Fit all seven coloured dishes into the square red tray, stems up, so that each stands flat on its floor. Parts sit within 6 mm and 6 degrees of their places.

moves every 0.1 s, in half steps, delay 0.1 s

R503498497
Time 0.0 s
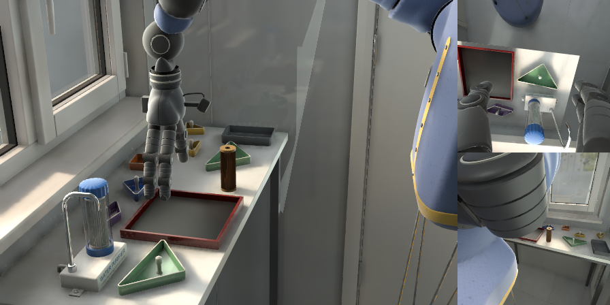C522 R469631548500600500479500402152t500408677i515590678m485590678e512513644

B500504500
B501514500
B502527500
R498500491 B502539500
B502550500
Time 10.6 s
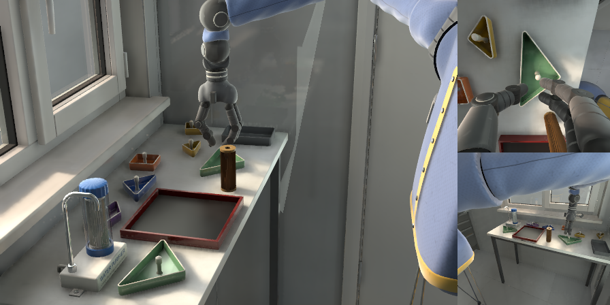C522 R493668686501600496595498469021t500477676i515521678m485521678e594552704

hold
R501496498
hold
hold
R504498501
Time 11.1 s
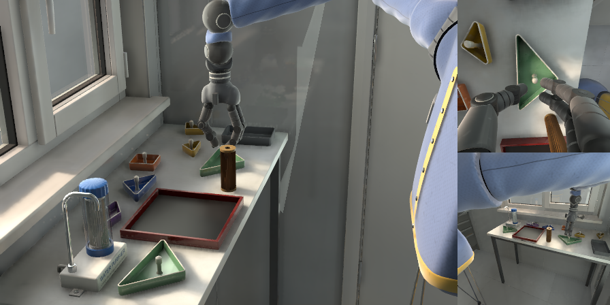C522 R494669686502600496594497466022t500477677i515522678m485522678e595553705

hold
hold
hold
R503514497t500505500i500495500m500495500
R505532497e492508500
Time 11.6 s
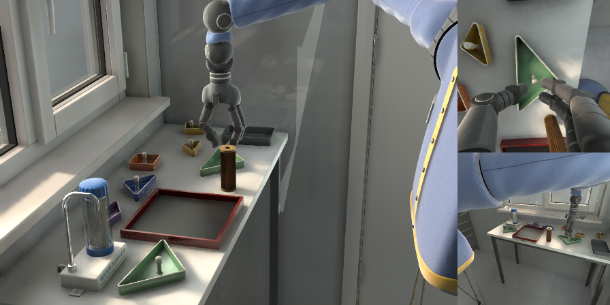C522 R494669687502600496594497466022t500477677i515522678m485522678e596553705

R504536499t500505500m500495500e490508499
R502526499t500505500i500495500m500495500
R501512496t500505500i500495500m500495500
Rt500505500i500495500m500495500
Rt500499500i500495500m500495500
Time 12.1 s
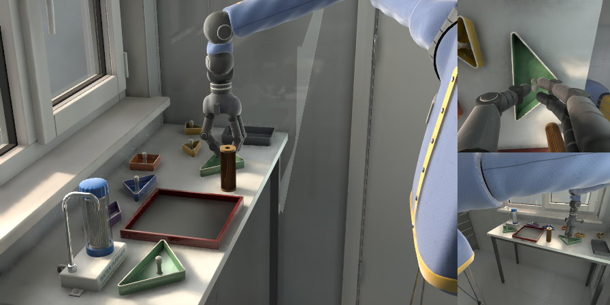C522 R495677687502600496594497466008t500484677i515515678m485515678e594555705

R502496499t500499500i500499500m500495500
Rm500495500
Rt500505499i500498499m500499499
Rt500507498i500496498m500499498
Rt500506498
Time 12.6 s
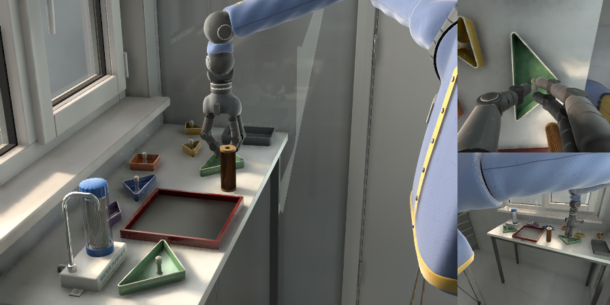C522 R495677687502600496594497466005t500483677i515513679m485509678e594555705

Ri500495498
Rm500499500
Ri500494498
hold
Rt500504498
Rt500505498
hold
Ri500494498
R501496496m500499500
hold
Rt500505498i500493498
hold
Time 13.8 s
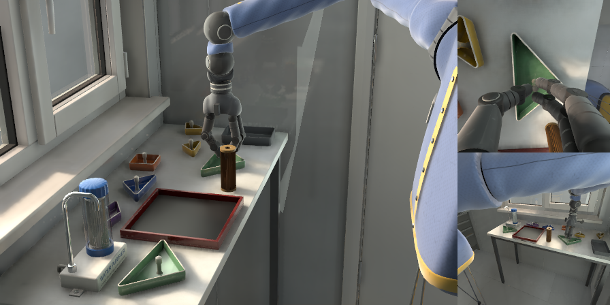C522 R495677687502600496594497466000t500486676i515512678m485506677e594555705

Rt500506498
hold
R501480498i500493497m500499499
R501454498t500507497i500492497
R492430491502496501500m500498499
R478416481502488501500t500508497i500491497e484466491
R459426469502478501500i500490496m500498499
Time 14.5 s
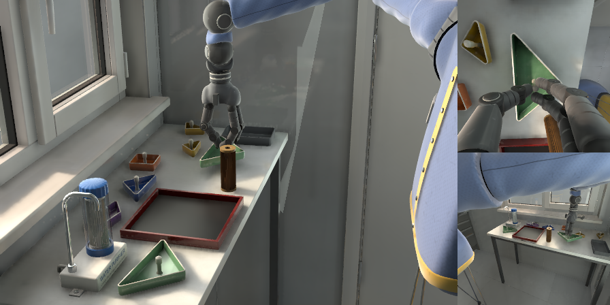C522 R494667686501600496595498468000t500487676i515512678m485505676e595553705

R440448457504470501500t500508497
R430472448503464503500i500489496
R430486440501462502500m500499500
R441494432501464502500e427480472
R450496423501464502500e435480472
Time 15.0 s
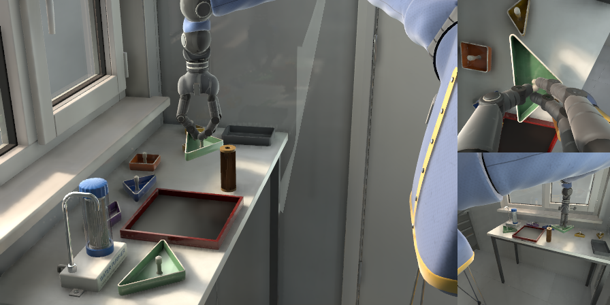C522 R477658674501600499600499497000t500488676i515512679m485504675e580544699

R462494416501464504500e447484476
R475496409501462504500e454488478
R482496407501462504500
R488496407501464502500
R490494405499464502500
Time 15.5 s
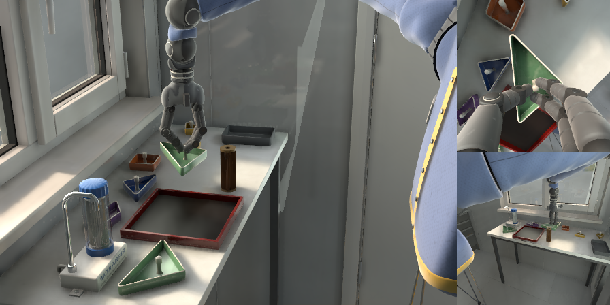C522 R469658651498600500595501531000t500488676i515512679m485503675e565539692

R493496404498464499500e454490474
R495496405498464499500e452488471
R497496405500464500500e453486469
R501496404500462500500e455490470
R503496405498462499500e457492470
